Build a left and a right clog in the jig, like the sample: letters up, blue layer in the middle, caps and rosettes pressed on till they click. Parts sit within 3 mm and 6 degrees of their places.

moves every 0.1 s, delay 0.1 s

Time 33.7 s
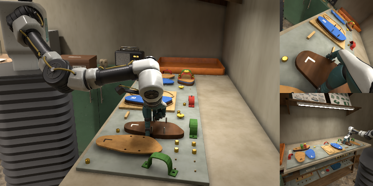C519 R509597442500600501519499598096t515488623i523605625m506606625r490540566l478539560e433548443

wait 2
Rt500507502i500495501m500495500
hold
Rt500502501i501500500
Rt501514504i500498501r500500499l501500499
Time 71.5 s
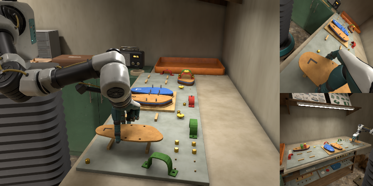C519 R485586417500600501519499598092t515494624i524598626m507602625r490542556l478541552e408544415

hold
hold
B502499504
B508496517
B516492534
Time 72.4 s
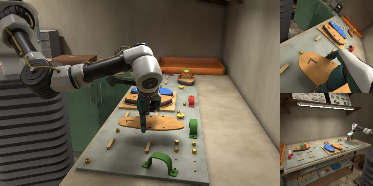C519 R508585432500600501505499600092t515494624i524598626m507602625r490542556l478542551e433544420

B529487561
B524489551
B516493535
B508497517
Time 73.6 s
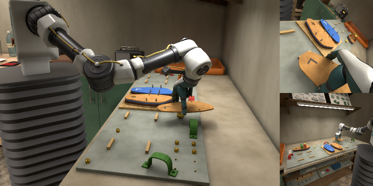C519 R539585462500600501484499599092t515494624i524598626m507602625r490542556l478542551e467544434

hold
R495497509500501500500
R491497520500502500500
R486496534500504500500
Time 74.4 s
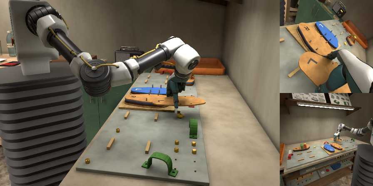C519 R533584478500600501491499600092t515494624i524598626m507602625r490542556l478542551e464548433

R479495554500507500500
R479496554500506500500
R479496554500506500500
R479497554501506499500
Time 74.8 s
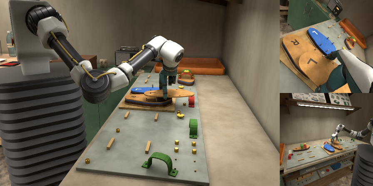C519 R526583500500600500500500600092t515493624i524598626m506601625r490543556l478542551e461558442

R479497555500507499500
R479498555500507500500
R479499555500507500500
R480501552500506500500
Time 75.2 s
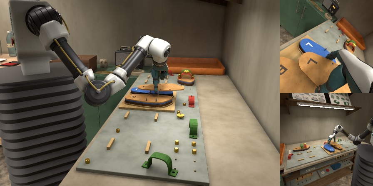C519 R519582521500600501509499600092t515493624i524598626m506601625r490543556l478542551e457572465

R481502549500505500500
R484502539499504500500
R489501527499503499500
R494499513500502499500
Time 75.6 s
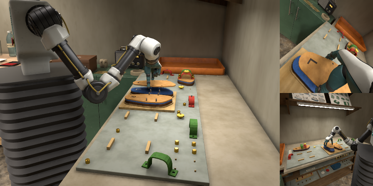C519 R512583540500600500516500599092t515493624i524598626m506601625r490543556l478542551e449578492

R497499505
hold
hold
hold
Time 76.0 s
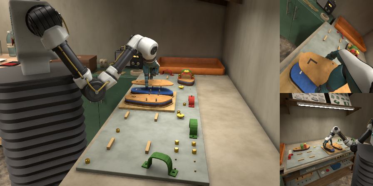C519 R511584543500600501518499598092t515493624i524598626m506601625r490543556l478542551e447578497

R498499495500500501500
R497501489
R497502486500500501500
R497502487500500501500
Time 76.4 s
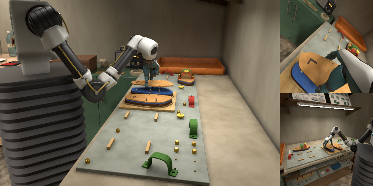C519 R511584541499600500518500598092t515493624i524598626m506601625r490543556l478542551e447578494

R498502492
R498503496500499501500
R499503500
R499504500
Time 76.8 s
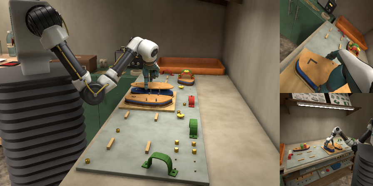C519 R510586537498600501518500598092t515493624i524598626m506601625r490543556l478542551e447579489

R499505500
R498505500
hold
hold
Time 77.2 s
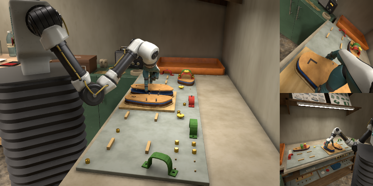C519 R510588537498600501517500599092t515493624i524598626m506601625r490543556l478542551e446580488

R499499501t499517502i499492501m501489501
hold
hold
R499503500
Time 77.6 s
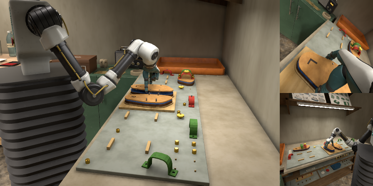C519 R510589537498600501517500598092t514493624i523597626m507601626r490543556l478542551e446580488

R498507500
R498507500
hold
hold
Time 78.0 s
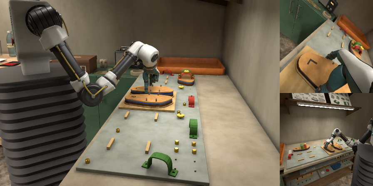C519 R510591537498600501517500598092t514493624i523597626m507601626r490543556l478542551e445580487

hold
R499499500t501509502i500496501m500495501
Rt500501500i500500501m500500501
Rt500498500i500502500m500502500
Rt500496500i500503500m500503500
R499497501t500495499i500506499m500503500r500499502l500499501
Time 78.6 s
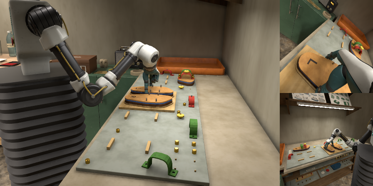C519 R510591537498600501517500598095t514491624i524599626m507603626r490543556l478542551e445580487

R499495501t501497499r500497503l501497503
R499487501i500503499r500499505l501498505
R499478500m500501499r500499503
R499472500t500501500r500500502l500500502
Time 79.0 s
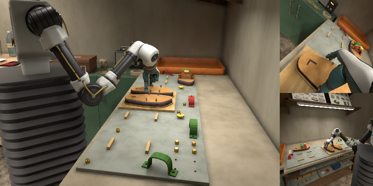C519 R510590537498600501517500598096t515487623i524604625m507606626r490541559l479539554e446580488

R498474500r500501504l500500502
R498483500r500501504
hold
R499497501r500500501l501500502
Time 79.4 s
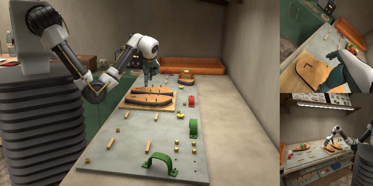C519 R510581537498600501517500598096t515488623i524605625m507606625r490542564l478539557e450578489

Rr500499501
hold
R503499498t500508502i500488501m499488500r500499501l500500501
R510500494
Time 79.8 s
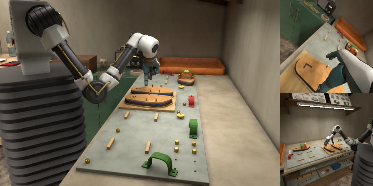C519 R510581537498600501517500598096t515488623i524605625m507606625r490541565l479539559e450578489

R521501488i500493500m500489500
R532502482i500498499
R540503478500501499500i500499500
R544503476t500498499i501500500
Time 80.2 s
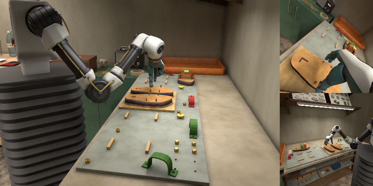C519 R520582532498600500517500599082t515497626i524593625m507593625r490541566l479539559e458573480

R545503475t500508501i500494501m500494500r500500499l500500499
R546502475499500499500t500503500i500499500m500499500r500499500l501500500
R546503474t500503500m500501500
R546503474500500498500r500500501l500500501
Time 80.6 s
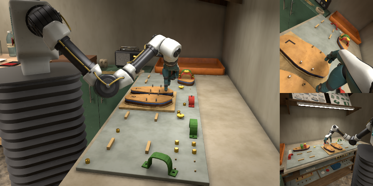C519 R535583523498600500518500598075t515501626i524590626m507590625r490540565l479539559e466566475

R545503475i500499500m499500500
R543502476t501516501i499491501m500491500r500501498l500500499
R536501480t500501499i500501500m500501500r500500499l501500500
R527500485t500507500i500498500m500497500l501500499
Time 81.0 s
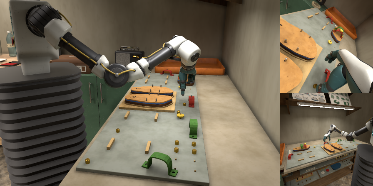C519 R553585513499600501518500598073t515503625i524589626m506590625r490540566l478539559e476555475

R515500491t500493499i500506499m500505500r500500501l500500501
R506499496r500500501
R500498499
Ri500501500
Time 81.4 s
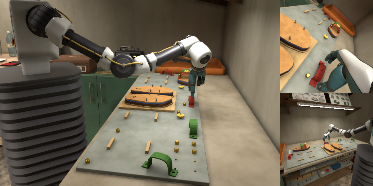C519 R561586508499600500518500598073t515503625i523592625m506591625r490540566l479539560e482548478

Rt500499500
R498499501
R499504503499501499500
R499509506
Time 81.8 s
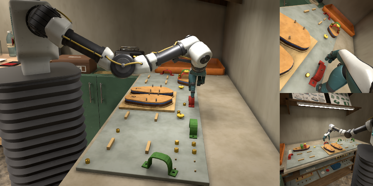C519 R561586508500600500518500598077t515501625i523593625m506592625r490540566l479539560e482548478

R499515507500501500500
R499517506500501500500
R499516503
R498513502
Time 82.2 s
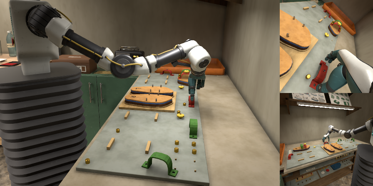C519 R562592510500600500519500598077t515501625i523593625m506592625r490540566l479539560e481549480

R498506500
hold
hold
hold
hold
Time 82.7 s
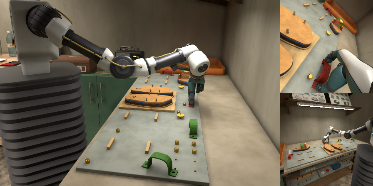C519 R562595510500600499520501598077t515501625i523593625m506592625r490540566l479539560e481549480

Rt500504500i500495500m500495500
hold
Ri500495500m500495500
Rt500504500i500495500m500495500
Ri500495500m500495500
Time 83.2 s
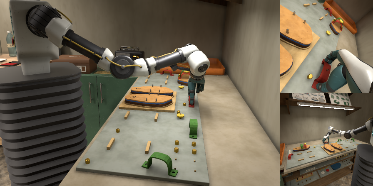C519 R562595510500600499520501598068t515505625i523587625m506587625r490540566l479539560e481549480

Rt500504500i500495500m500495500
Rt500504500i500495500m500495500
Rt500499500i500495500m500499500
Rt500502500i500499500m500499500
Rt500507500i500499500m500498499r500500498l500500498
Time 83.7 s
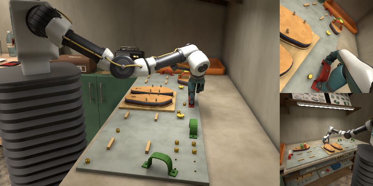C519 R562595510500600499520500598061t515507625i523582625m506582626r490540566l479539560e481549480

Rt500511500i500498500m500496499r500500497l501500497
Rt500509500
R498496500t500509500i500495500m500495500r500500497l501501497
R498491500r500500497
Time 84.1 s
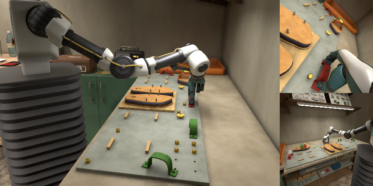C519 R562595510500600499520501598059t515508625i524582626m506582625r490540563l479539557e481549480

R499486500m500495499l501500498
R499483501r500500497l500500498
R498486501
Rt501509499r500501497l500500498
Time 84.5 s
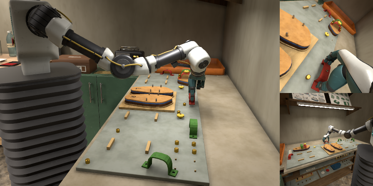C519 R562591510500600499520500598059t515508625i524581626m506581625r490540560l479540554e481549480

R498497500
Rr500501498l500501498
hold
R497497500
R490493499r499501499l500501499
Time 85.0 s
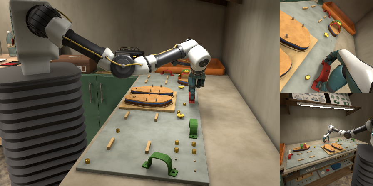C519 R562590510500600499520500598059t516508624i524581626m506581625r490541557l479541552e481549480

R480488497
R468483494
R459480492501500501500
R450481491501500501500
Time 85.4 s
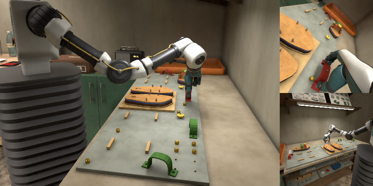C519 R556587509501600499520501598059t516508624i524581626m506581625r490542556l478542551e477555474

R445483490
R442487490
R443489490
R451493492501500502500
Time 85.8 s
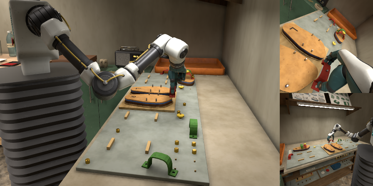C519 R536581506501600500520500598059t516508624i524581626m506581625r490542556l478542551e465562455

R463496494
R478498497
hold
hold
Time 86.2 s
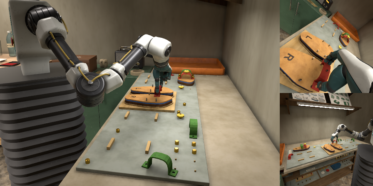C519 R520579503499600501520500598059t516508624i524581626m506581625r490542556l478542551e457558437

hold
hold
R499503501
R499507501500500499500
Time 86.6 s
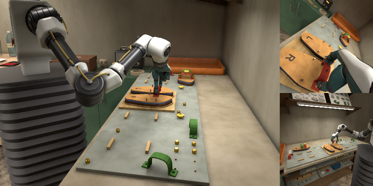C519 R520579503499600501520499598059t516508624i524581626m506581625r490542556l478542551e457558437

R500510501
R500509501
R499508501
R499507500
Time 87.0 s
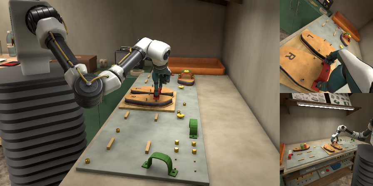C519 R521583504500600501520499598059t516508624i524581626m506581625r490542556l478542551e456560438

hold
hold
hold
R499499501t501507500i499497500m500497500r500501500
Rt500502500i500499500m500499500
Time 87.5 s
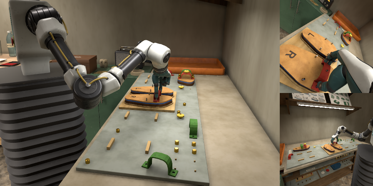C519 R521585503500600501520499598059t516508624i524581626m506581625r490542556l478542551e455561438

Rt500499500i500501500m500501500r500499500
R499496501t500497500i500503500m500503500r500499500
R499487501t500495500i500505500m500505500
R499477501t500492500i500510500m500510500r500500503l500499504
